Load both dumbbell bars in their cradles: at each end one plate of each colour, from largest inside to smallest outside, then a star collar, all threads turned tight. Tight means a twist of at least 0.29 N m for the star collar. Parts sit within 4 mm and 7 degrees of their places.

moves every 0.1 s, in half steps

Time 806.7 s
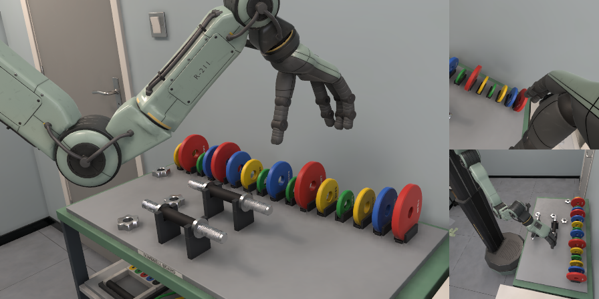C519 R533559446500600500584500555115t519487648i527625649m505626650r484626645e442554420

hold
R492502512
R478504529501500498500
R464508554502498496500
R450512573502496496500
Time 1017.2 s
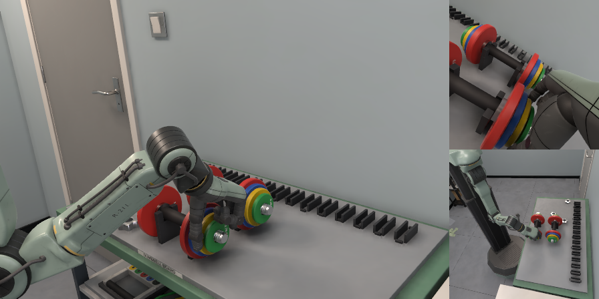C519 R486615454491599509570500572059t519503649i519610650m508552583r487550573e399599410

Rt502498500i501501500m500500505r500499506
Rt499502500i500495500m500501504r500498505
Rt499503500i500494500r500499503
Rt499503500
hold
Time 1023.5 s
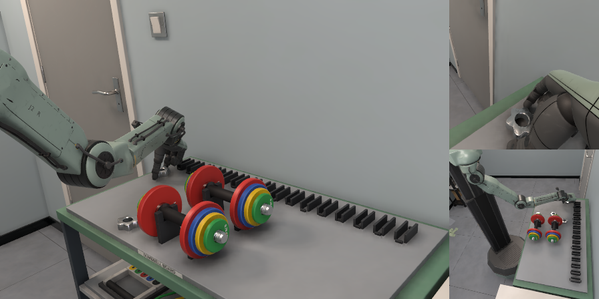C519 R437628585461591514529497596044t519513648i520599650m508553590r487548580e420577468

Rt500506500i500496500
Rt500509500i500493500
Rt500512500i500490500
Rt500511500i500489500
Rt500510500i500497500
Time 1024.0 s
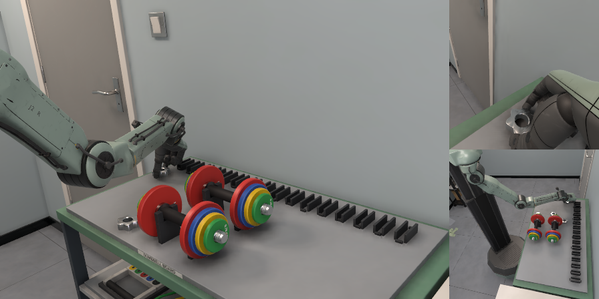C519 R437628585461591514529497596029t519524649i520590650m508553590r487548580e420577468

Rt500504499i500494499m500500499
Rt502519495i503479495m500500497r500500497
Rt503533490i505463489m500499496r500500496
Rt504538488i507460487m500500496
Rt504540487i507459487m500500496r500500496
Rm500500496
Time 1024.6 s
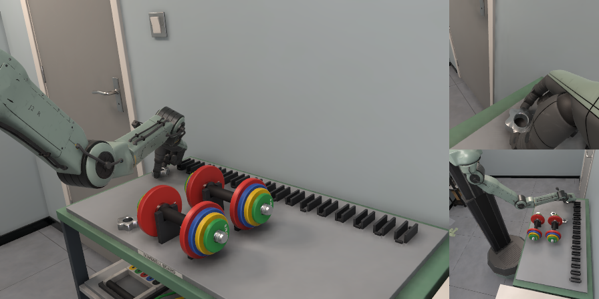C519 R437629585461591514529498596026t519525648i526588650m508553585r487548575e420577468

Rt505541486m500500496r500500497
Ri499460485m500500496r500501497
hold
Rt508540486m500500496r500501497
R500494500
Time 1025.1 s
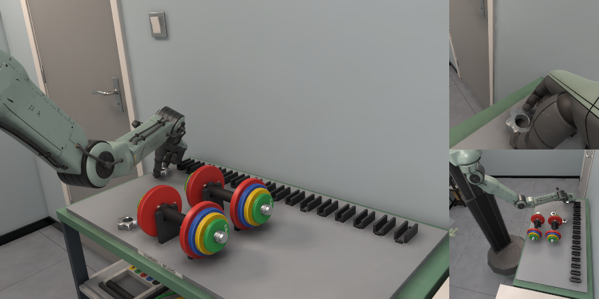C519 R437628585461591514529498596026t520525648i519588650m508553579r487549571e420577468

R500482500i507460486m500501497r500501497
R503468495497498496500
R505458485488496492500
R510462476479496487500t503541486r500501499
R513476471473494482500
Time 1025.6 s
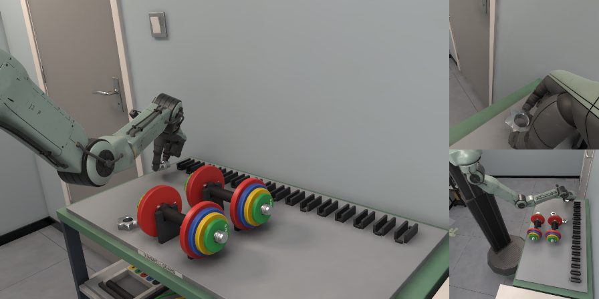C519 R438621581467594506527504596027t522525649i519588650m508554576r487551568e420576469

R513490466470492480500
R511492465470492480500
R511492465468492479500
R512494463468492479500
R512496463467490481500t502541486
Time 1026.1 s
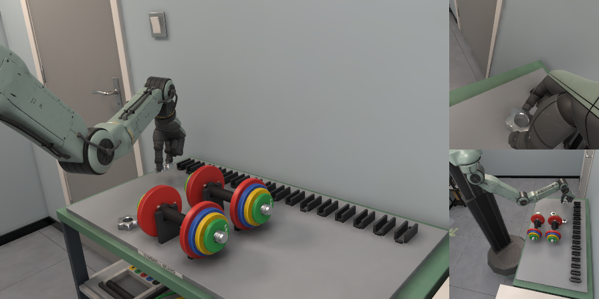C519 R443619570486596477523526594027t522525649i519588650m508554576r487551567e419571474

R514494464467490481500
R514494464468492479500
R511496465470492480500
R511498465470492480500
R512496463468492479500
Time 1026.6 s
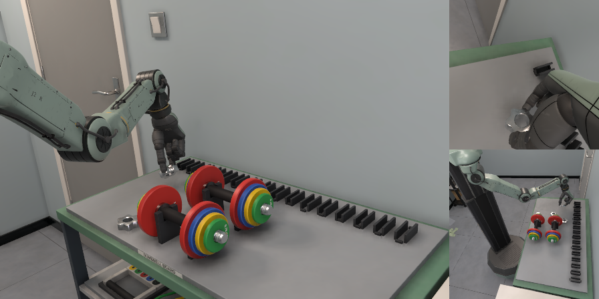C519 R447618559505586450523548585027t521525649i519588650m508554576r487551567e417566481

R512498463468490479500
R512498463468490479500
R512498463470492480500t502540486
R513498462470492480500
R513500462468492479500
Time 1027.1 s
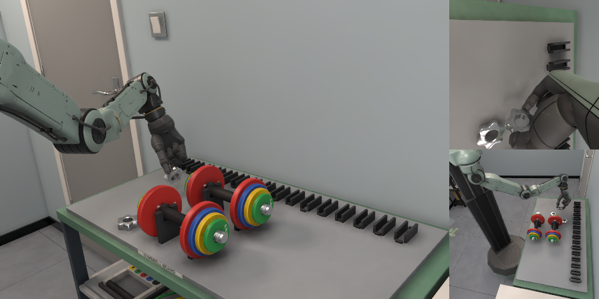C519 R452617548525565428528566570027t520525648i520588650m508554576r487551567e413563484

R512500463468492479500
R513500462470492480500
R514500460470490480500
R514500460471492481500
R518500460475494483500
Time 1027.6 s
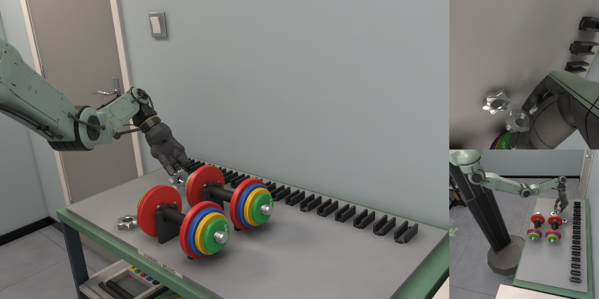C519 R456616537540536416537577551026t520525648i520588650m508554576r487551567e410562486

R523502463483494489500
R525500468492496494500
R521498477
hold
R501500498
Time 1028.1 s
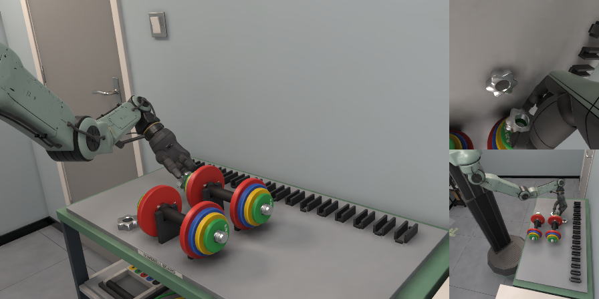C519 R462616529545527415541579546026t520525648i520588650m508554576r487551567e410567482

hold
hold
R505498494
R511498488
R511498488502500496500
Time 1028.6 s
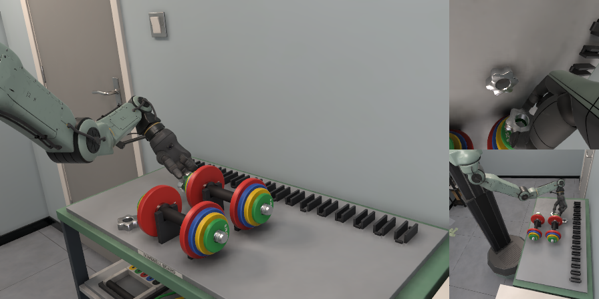C519 R463616529545527415541579546026t520525648i520588650m508554576r487551567e411568481

R506498492505500494500
R503498495513500488500
R503498495519500480500
R501498494523500476500
R501498494526500475500
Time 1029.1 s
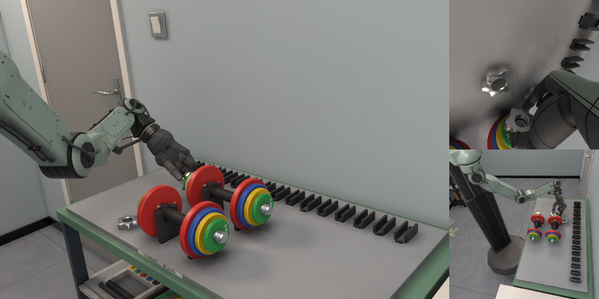C519 R463616528548531418549568555026t520525648i520588650m508554576r487551567e407575474

R501498494526500475500
R501498494527500473500t502540487
R501500494527500473500
R501500494525500472500
R501500494525498472500
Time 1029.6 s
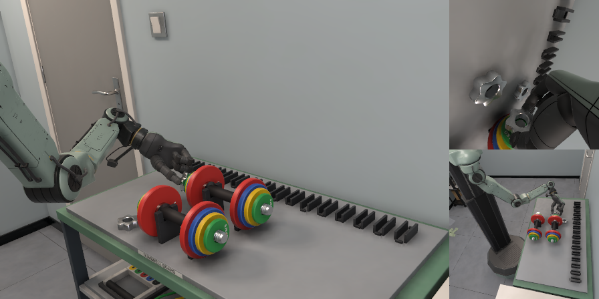C519 R463616528557539428563535569026t520525648i520588650m508554576r487551567e402583463

R501500494524498474500
R501500494522500479500
R502500496517500484500
R496500503510500489500
R491500509
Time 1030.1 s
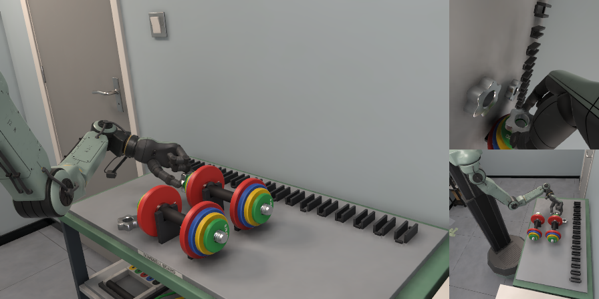C519 R463616527563541434568512573026t519525648i520588650m508554576r487551567e400587456

R491500509501498498500
hold
R491498509
hold
Rt503531491i505469491
Rt501511498i501489498
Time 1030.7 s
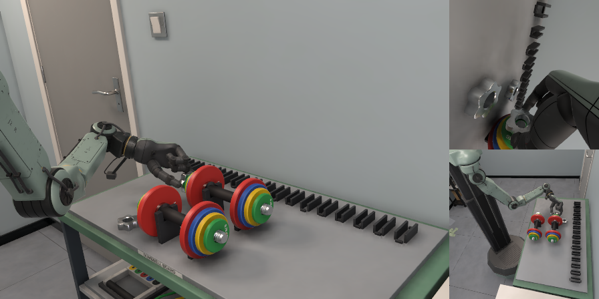C519 R463616528564540435568511573027t518525648i520588650m508554576r487551567e399587457

Rt500499500i499500500
Ri500501500
R495498506
Rt501500500i501500500
Rt500498500i500502500
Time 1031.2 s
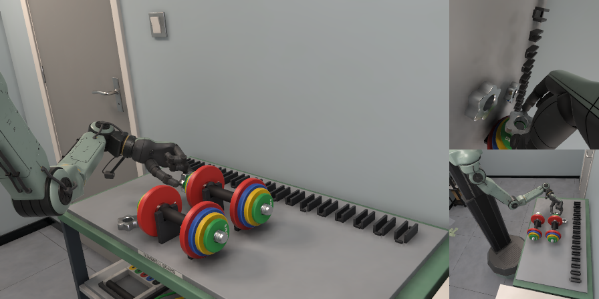C519 R462616529564541435567511573030t518523648i520590650m508554576r487551567e399587457

Rt501492500i500507500m500499504r500499504
Rt501489500i499509500m500499508r500497507
Rt501494500i499506500m500498509r500498509
Ri500501500m500500507r500499507
Ri500498500m500500505r500500505
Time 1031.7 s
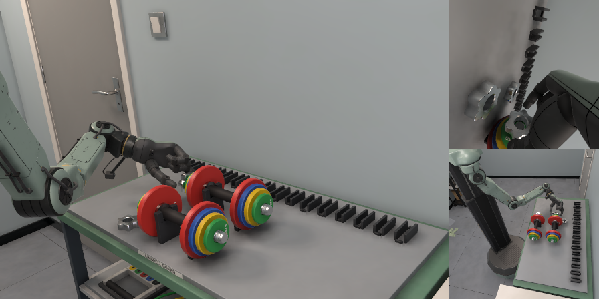C519 R462616529564541435567511573042t519514649i519598650m508552585r487549576e399587457

R501498498499500502500t500501500m500501504
R499484493495502506500r500500502
R499468488487504512500
R498460486487504513500
R497462483484504514500
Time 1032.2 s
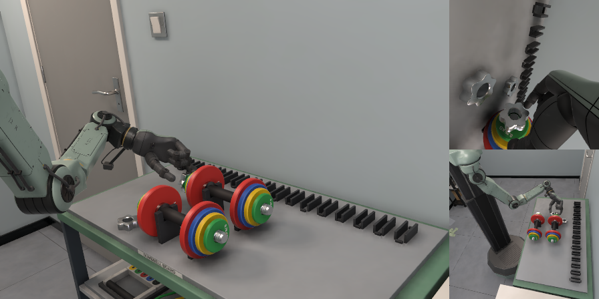C519 R462610526560540431567521571042t519515649i519599650m508553589r487549580e400586459

R483462471479502519500
R469466464478500522500i501497500
R461488458478500521500
R463516459480502517500
R472546470487502512500i502497500
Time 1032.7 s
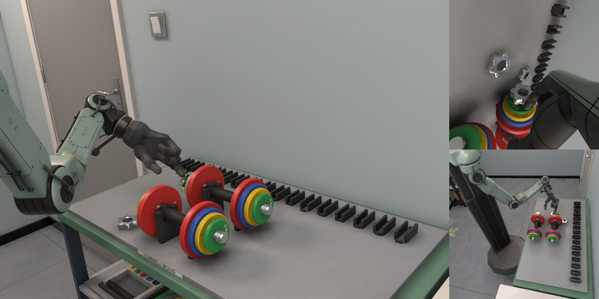C519 R454605516553537424561545565040t519515649i519595650m508553589r487549580e400586458

R488564487
R512564508
R529554526i500505500
R544530538i499508500
R547504544i499509500
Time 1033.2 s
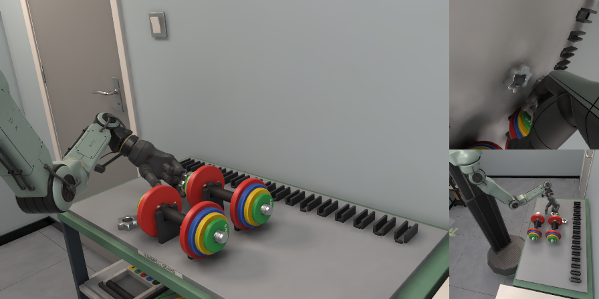C519 R456619519552535422561549563038t519515649i522592650m508553589r487549580e401585460

R543476539i498508500
R530456529
R513446513i498499499
R499442497501500498500
R483448480i498494500
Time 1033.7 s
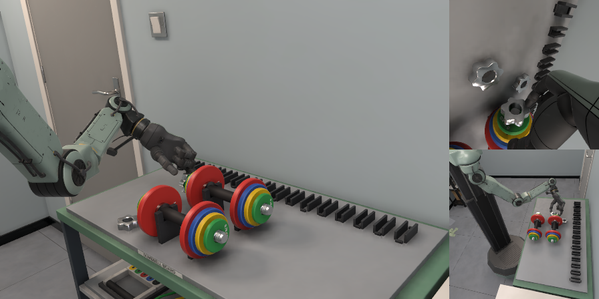C519 R463608525552536423561548563044t519515649i519603649m508553589r487549580e404581467

R469462464i499493500
R458488454i500492501
R456512453i501492500
R465542462i501494500
R481562479i501498500
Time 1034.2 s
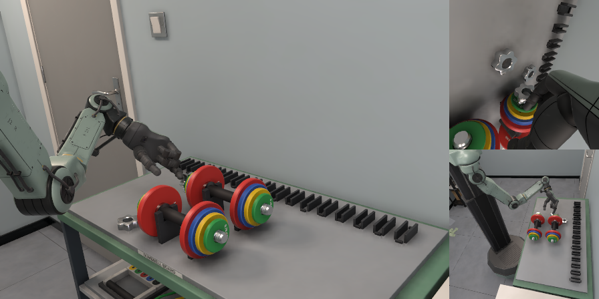C519 R453606515552536423561547564039t519515649i519593649m508553589r487549580e400587457

R504568500
R522560518i501504501
R538538535i500507501
R547514544i499510501
R545486540i498510500
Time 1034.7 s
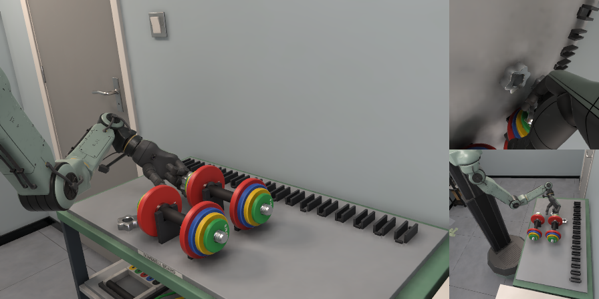C519 R459619520552535422561549562039t519515649i522594651m508553589r487549580e402584461

R537462534i497507499
R521446520
R505440503i498498500
R488446485i499495500
R472456470i500493500
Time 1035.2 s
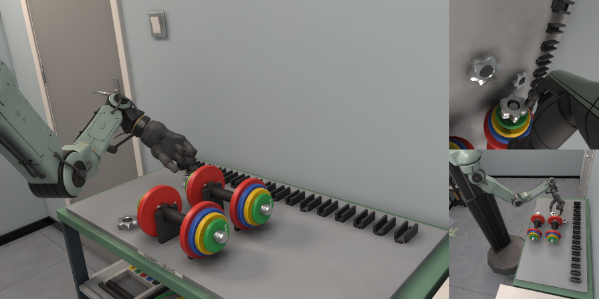C519 R463606524552536423561548563044t519515649i518604650m508553589r487549580e404581465

R461478458i501491500
R455502452i502491500
R461534458i502493500
R474556471i502496500
R495568493i501499500
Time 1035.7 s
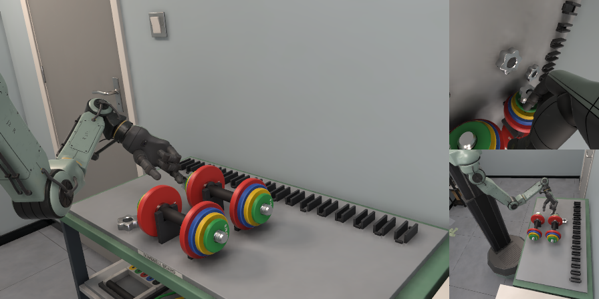C519 R454607514552536423561547564039t519515649i519593649m508553589r487549580e400588455

R516564513i501502501
R534544531i500505501
R545522540i500508501
R546494541i498509500
R539470538i498508500
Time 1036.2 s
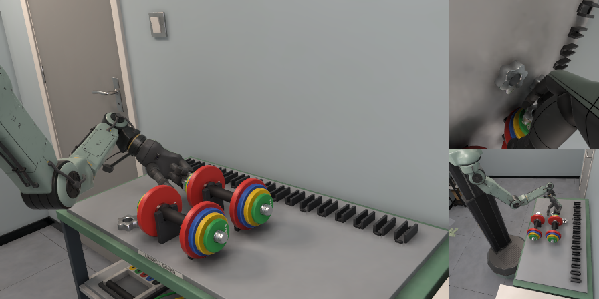C519 R462618521552535422561549562041t519515649i522597651m508553589r487549580e403584462

R525450526i497502499
R512446511
R504464502i498495499
Ri500494500
Ri500494500
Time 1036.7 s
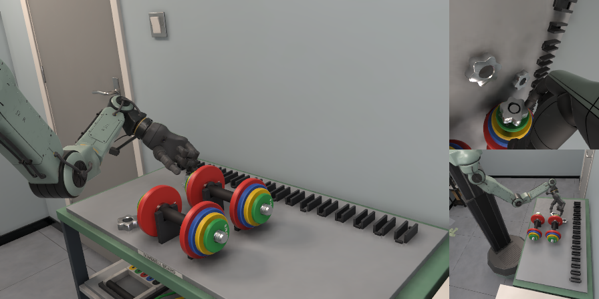C519 R465609524552536423561548563043t519515649i518602649m508553589r487549580e405581466

Ri501493500
R497498496i501493500
R488480487i502493500
R479464476i502492500
R467470463
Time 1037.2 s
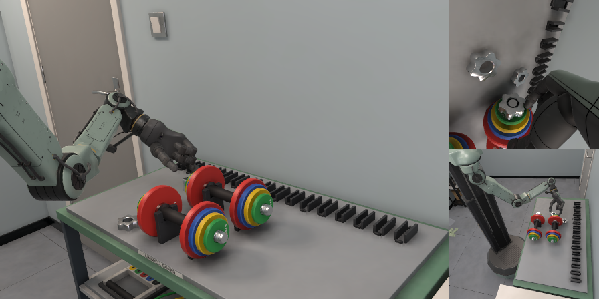C519 R464606523552536423561547563042t519515649i518600649m508553589r487549580e404582464

R459486457i502492500
R459512457i502494501
R465536462i501498501
R480554477i501501501
R498560495i500504500
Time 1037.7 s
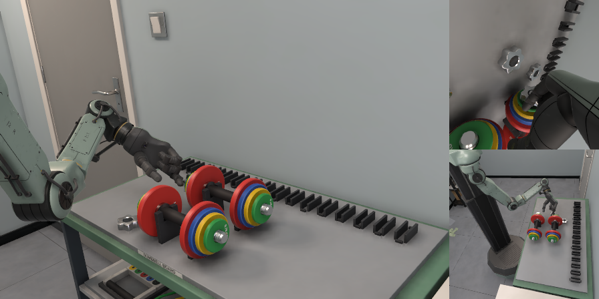C519 R455609512552536423561547563038t519515649i520592650m508553589r487549580e400588454

R514556512i499505499
R529544526i499507499
R539522538i498509500
R544500542i498509500
R539476538i498507500
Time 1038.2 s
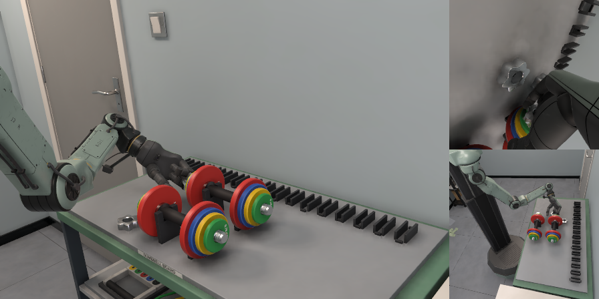C519 R462619519552535422561549562041t519515649i520598650m508553589r487549580e403585461

R529460528
R516450513i498499500
R507450504500500500500i499497500
R511466510491500509500i499494500
R518488518482500518500i500493500
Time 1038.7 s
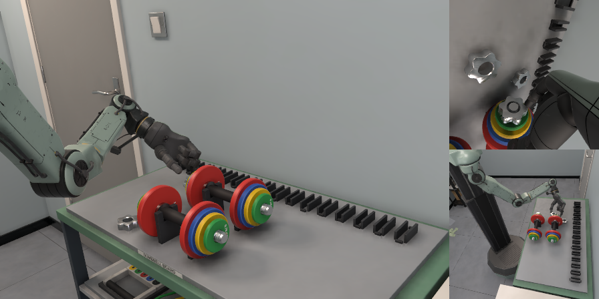C519 R466608524551535422561550562044t519515649i518603650m508553589r487549580e406580467

R518508518478500522500i501494500
R512522513477500524500i501498500
R506526505478500522500
R500524500479498523500
R491526491481498524500
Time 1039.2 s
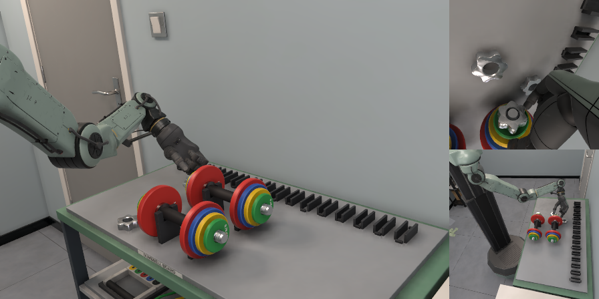C519 R469612526544526414546576547040t519515649i519596650m508553589r487549580e413569479

R485528486485498521500
R490518488493498514500
hold
hold
R500500500500500500500
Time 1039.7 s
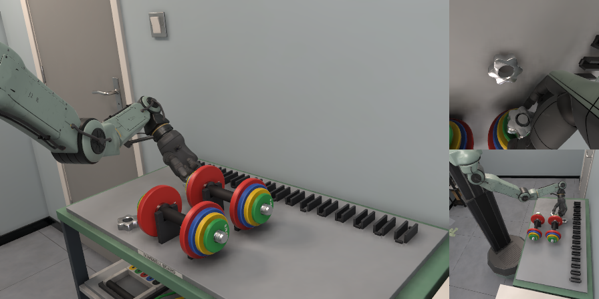C519 R467616524543525413536583542041t519515649i519596650m508553589r487549580e414568480

hold
hold
R504480504508502488500
R505460507518504478500
R500454500522502473500
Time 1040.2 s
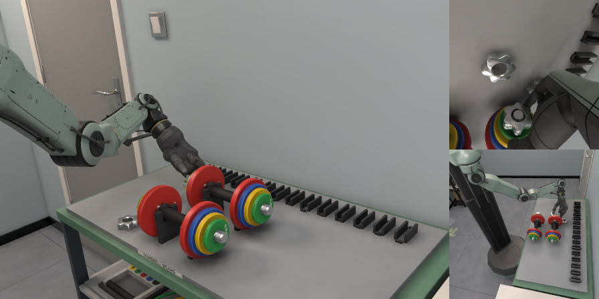C519 R468613525543526414542579545041t519515649i519598650m508553589r487549580e413570478

R495460493521500477500i501499500
R504478502505500494500
R514496516486500511500i501496500
R516518517478500518500
R507536508478500521500i500499500
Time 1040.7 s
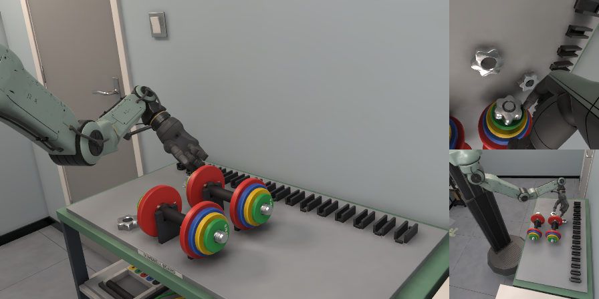C519 R470608527544526414545576546040t519515649i520596650m508553589r487549580e413567481

R492542489482498522500
R479538478487496522500i500501500
R484526483493498514500
hold
hold
